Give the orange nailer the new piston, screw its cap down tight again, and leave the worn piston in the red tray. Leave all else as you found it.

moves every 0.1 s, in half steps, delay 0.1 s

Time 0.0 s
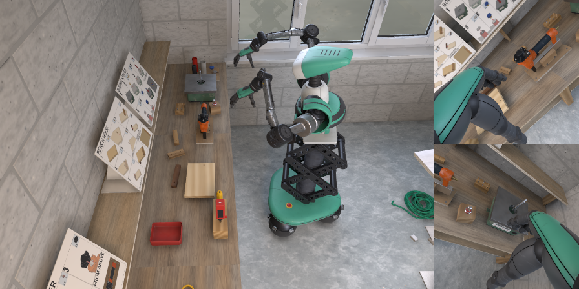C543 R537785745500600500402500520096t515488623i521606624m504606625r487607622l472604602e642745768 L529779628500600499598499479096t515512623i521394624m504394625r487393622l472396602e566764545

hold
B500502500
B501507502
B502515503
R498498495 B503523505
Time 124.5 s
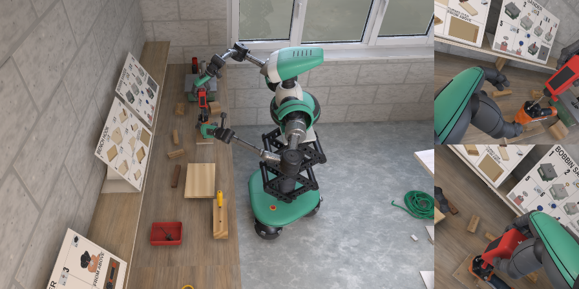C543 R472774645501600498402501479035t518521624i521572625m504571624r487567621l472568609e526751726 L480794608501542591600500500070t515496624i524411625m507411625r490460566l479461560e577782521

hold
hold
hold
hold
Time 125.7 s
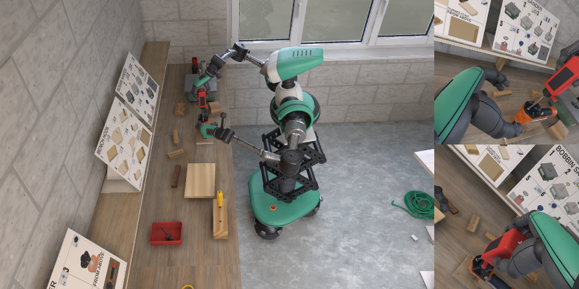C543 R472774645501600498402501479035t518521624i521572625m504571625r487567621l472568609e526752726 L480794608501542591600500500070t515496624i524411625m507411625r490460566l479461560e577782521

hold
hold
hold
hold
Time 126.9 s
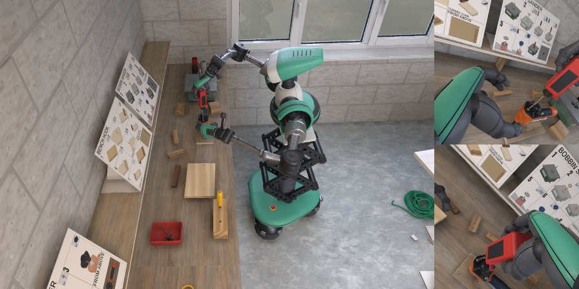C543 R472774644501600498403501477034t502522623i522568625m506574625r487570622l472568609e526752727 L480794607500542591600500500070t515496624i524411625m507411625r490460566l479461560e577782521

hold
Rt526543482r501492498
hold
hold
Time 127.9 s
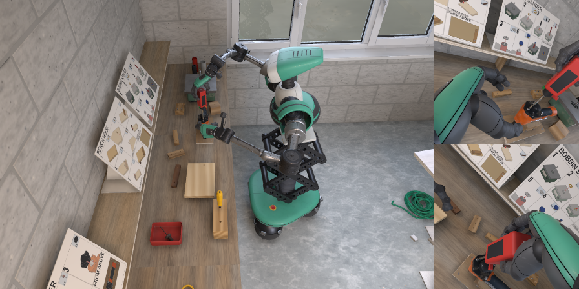C543 R472774645502600498403501476035t505521623i522568625m506574625r486569622l472568609e526752727 L480794608501542591600500500070t515496624i524411625m507411625r490460566l479461560e577782521

R498520504501506498500
R498518504
R496512503501500498500
R496504503502492496500e504496505
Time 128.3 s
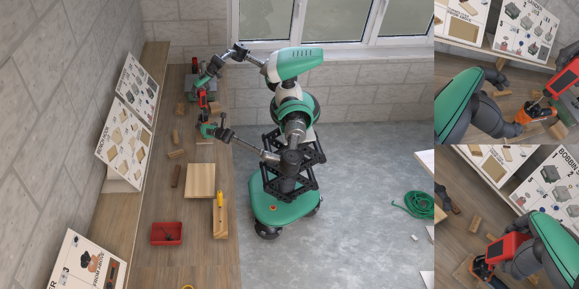C543 R472774645502600498403501474035t505521623i521569625m505574625r486569622l472568609e526752727 L480794608501542591600500500070t515496624i524411625m507411625r490460566l479461560e577782521

R496496503501482498500
R496490503501474498500
R499488502500470500500t522543482m498484495r501494498
R500486500499468502500
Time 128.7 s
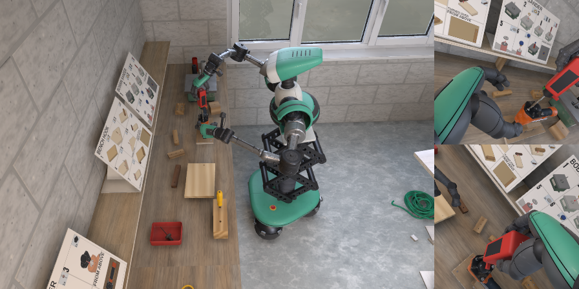C543 R471774645504600499409503459036t512520624i521570625m504573625r486566622l472568609e527753728 L480794608501542591600499500070t515496624i524411625m507411625r490460566l479461560e577783521

R501486498501466503500
R501484498501466503500i499478493m500486496r501499500 L503500499
R501484498499470502500t513542482i499476493r501502500
R501480498499476502500t511540482i500475492r501504501
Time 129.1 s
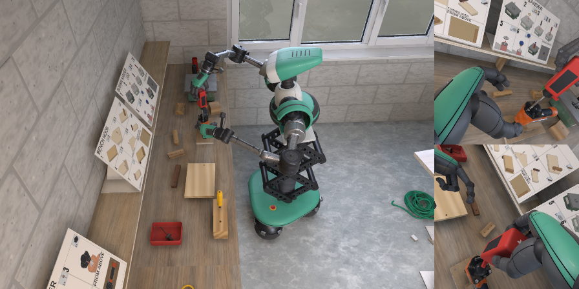C543 R471774645503600500422503437035t522523624i520573626m502572625r486563621l472568609e526756730 L479795608501542591600499500070t515496624i524411625m507411625r490460566l479461560e577783521

R503470499499496502500
R503460499499518502500t496538484m502488496r501503501
R503448504499534502500r501496499
R501440510499538502500
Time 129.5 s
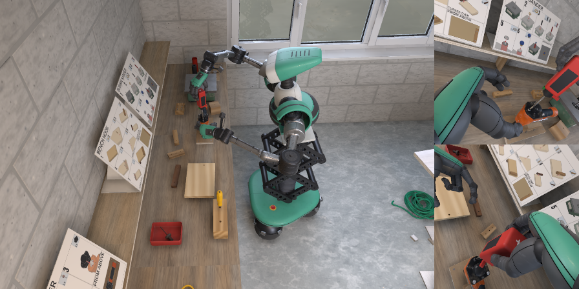C543 R470771645503600499422502437034t523523624i520574626m503572626r487567622l472568609e525757730 L479795608501542591600499500070t515496624i524411625m507411625r490460566l479461560e577783521

R497476526501540498500e512472500
R482498542501540498500e513486514
R473504554501540498500e515488519
R475504555500538500500
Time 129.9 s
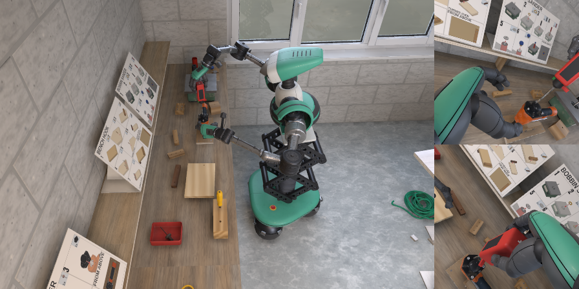C543 R469765651503600498408502460034t523523624i520574626m503572626r487566622l472568609e528751730 L480795607501542591600499500070t515496624i524411625m507411625r490460566l479461560e577783521

R484502542500530500500
R494508528500520500500
R498506512500510500500
hold
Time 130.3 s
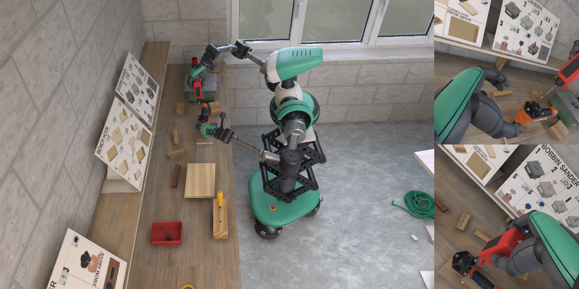C543 R466767659502600497402502478034t523523624i520574626m503572626r487566622l472568609e530750733 L480795608501542591600500500070t515496624i524411625m507411625r490460566l479461560e577783521

hold
hold
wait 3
R501498498
hold
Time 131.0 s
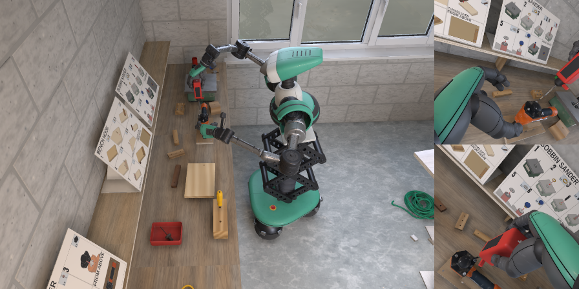C543 R465767659502600497402502479034t523523624i520574626m503572626r487566622l472568609e530751733 L480795608501542591600499500070t515496624i524411625m507411625r490460566l479461560e577783521

hold
hold
R502504501505500503500
R503510504509500505500
R504516502507500504500
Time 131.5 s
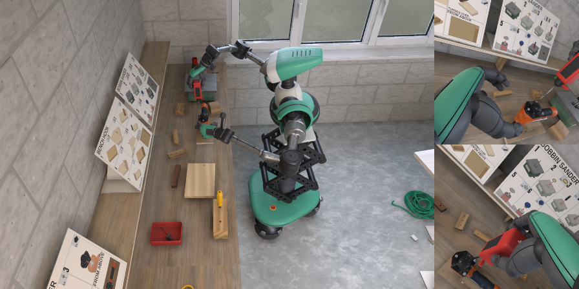C543 R465767659502600498402501479034t523523624i520574626m503572626r487566622l472568609e530751733 L480795608501542591600499500070t515496624i524411625m507411625r490460566l479461560e577783521

R504514502504500502500
R502508501502500501500
R502500501
hold
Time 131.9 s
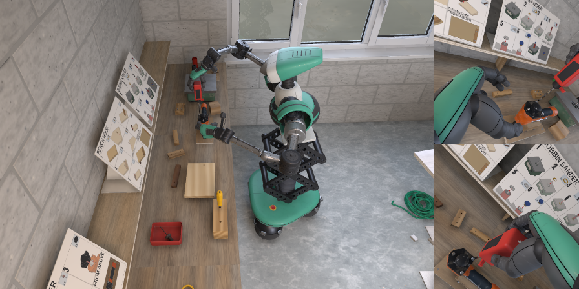C543 R466771659500600502402500479034t523523624i520574626m503572626r487566622l472568609e530751733 L480795608501542591600499500070t515496624i524411625m507411625r490460566l479461560e577783521

hold
R503500499
R501504498
R500508500
R500510500
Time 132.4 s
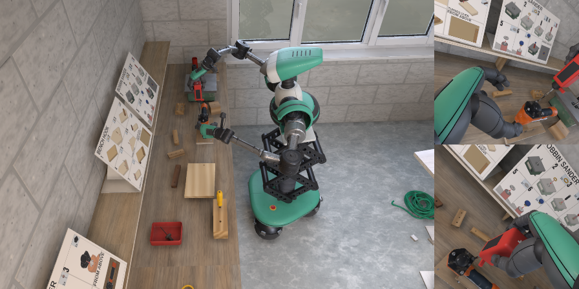C543 R466771659500600502402500479034t523523624i520574626m503572626r487566622l472568609e530752734 L480795608501542591600499500070t515496624i524411625m507411625r490460566l479461560e577783521

R502512501
R503516499
R502524501
R499530502
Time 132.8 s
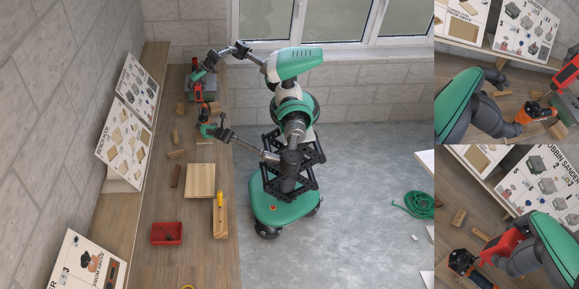C543 R466773659499600502402499479034t523523624i520574626m503572626r487566622l472568609e529752734 L480794608501542591600500500070t515496624i524411625m507411625r490460566l479461560e577782521

R498532504
hold
R496530503
hold
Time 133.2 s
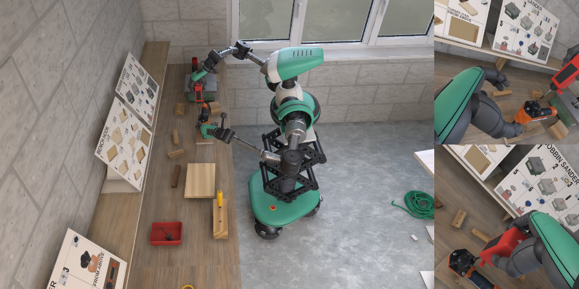C543 R466773659498600501402498479034t523523624i520573626m503571625r487565621l472568609e530753735 L480794608500542591600500500070t515496624i524411625m507411625r490460566l479461560e577782521

hold
hold
hold
hold
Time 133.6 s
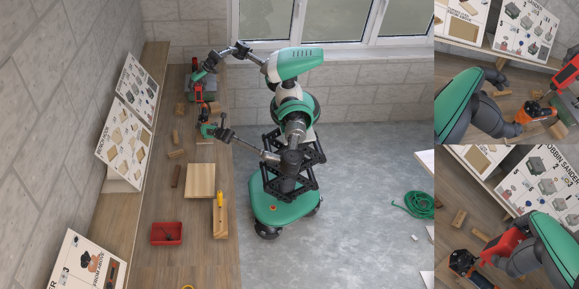C543 R466773659498600501402498479034t523523624i520573626m503571625r487565621l472568609e529753735 L480794608501542591600500500070t515496624i524411625m507411625r490460566l479461560e577783521

hold
hold
hold
hold
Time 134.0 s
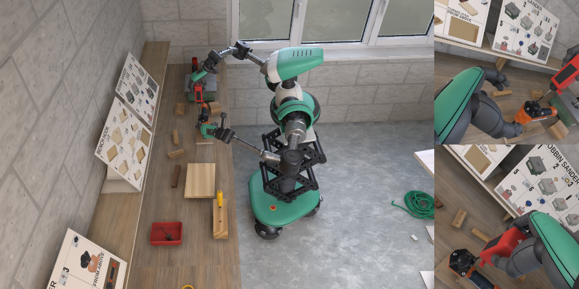C543 R466773659498600501402498479034t523523624i520573626m503571625r487565621l472568609e529753735 L480794608501542591600500500070t515496624i524411625m507411625r490460566l479461560e577783521

hold
hold
hold
hold
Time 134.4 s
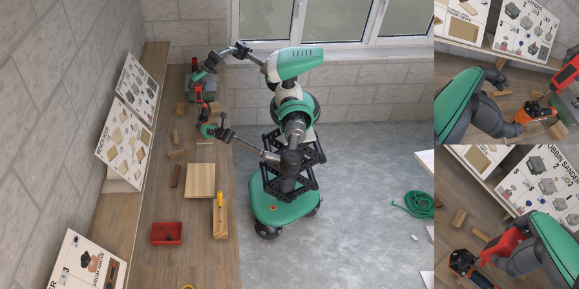C543 R466774659498600501402498479034t523523624i520573626m503571625r487565621l472568609e529753735 L480794608501542591600500500070t515496624i524411625m507411625r490460566l479461560e577783521

hold
hold
hold
hold
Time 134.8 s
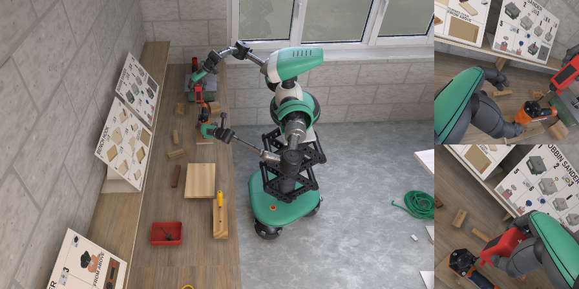C543 R466774659498600501402499479034t523523624i520573626m503571625r487565621l472568609e529753735 L480794608501542591600500500070t515496624i524411625m507411625r490460566l479461560e577783521

hold
hold
hold
hold
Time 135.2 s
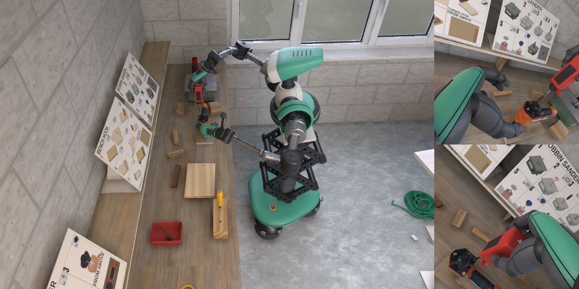C543 R466774659498600501402499479034t523523624i520573626m503571625r487565621l472568609e529753735 L480794608501542591600500500070t515496624i524411625m507411625r490460566l479461560e577783521

Ri500476493r501494498
Rt506540484m500485496
Rt517541484i498480494m499482495
Rt522542484i497482495
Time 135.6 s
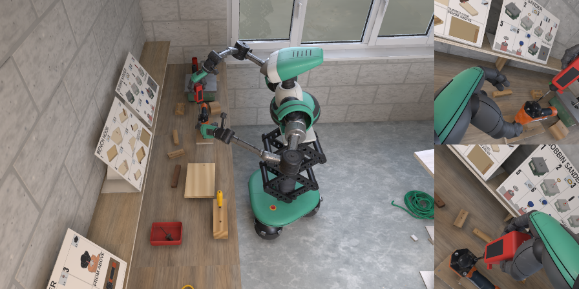C543 R466774658498600502403499477035t505522623i523569625m506576626r487568622l472568609e529754735 L480794607500542591600500500070t515496624i524411625m507411625r490460566l479461560e577783521

Rt524542483
hold
hold
hold
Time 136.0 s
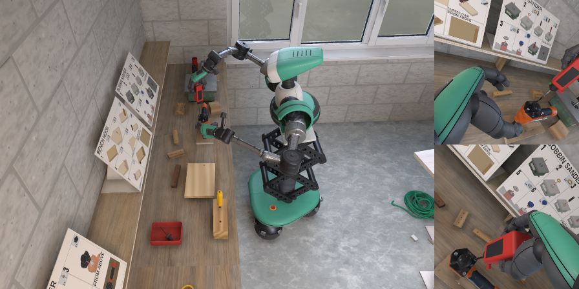C543 R466774658498600501403499476035t507522623i522570625m506576626r487568622l472568609e529754735 L480794607501542591600500500070t515496624i524411625m507411625r490460566l479461560e577783521

hold
hold
hold
hold
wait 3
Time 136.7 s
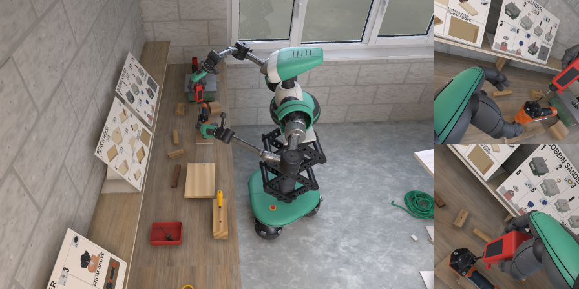C543 R466774659498600501403499476036t507522623i522570625m505575626r487567622l472568609e529754735 L480794608501542591600500500070t515496624i524411625m507411625r490460566l479461560e577783521

R495512504502500496500
R495504504501490498500
R495496504501480498500
R498490504503474499500t521543482i497480494m498483495
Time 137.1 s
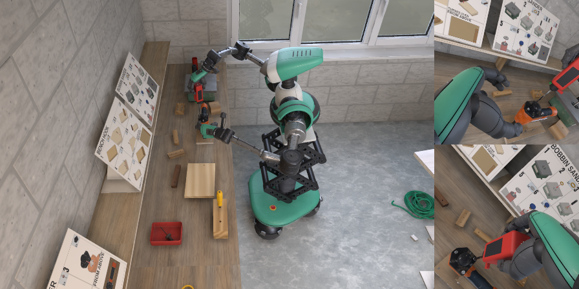C543 R466774659499600501405499469036t510521624i522570625m505575626r487566622l472568609e529754736 L480795608501542591600500500070t515496624i524411625m507411625r490460566l479461560e577783521

R496488503502470501500
R499486502500468500500r500498499e504504509
R500486500500466500500i499478493m500486495r500502500
R500486500499466502500t513542482r500504501
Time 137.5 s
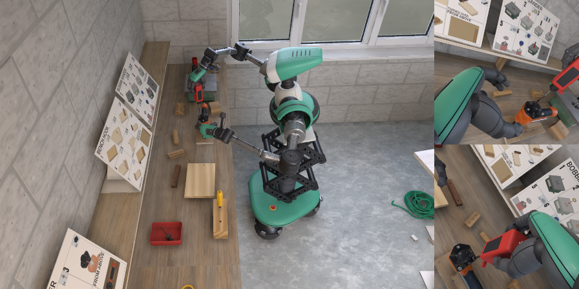C543 R466774659500600502417501445035t521522624i520573626m503573626r486562621l472568609e529757737 L480794608501542591600500500070t515496624i524411625m507411625r490460566l479461560e577782521

R501484498499470502500
R503482499499478502500t508539482i500474492
R504472497501498503500
R504460497499518502500t494537484m502487496r501503501
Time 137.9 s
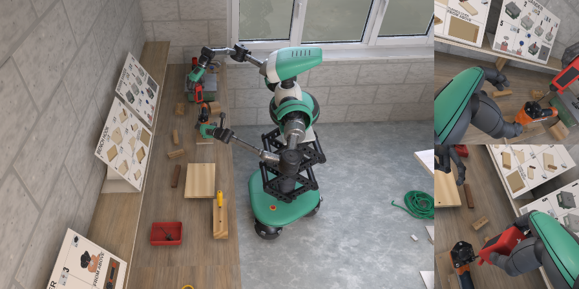C543 R465773660499600502426501432033t528525624i520575626m502572626r487565622l472568609e529759738 L479795608501542591600499500070t515496624i524411625m507411625r490460566l479461560e577782521

R508448498499532502500r501498499
R517440498498540504500
R530480500503542499500r501495498e513470498
R536498501501540498500e515476506
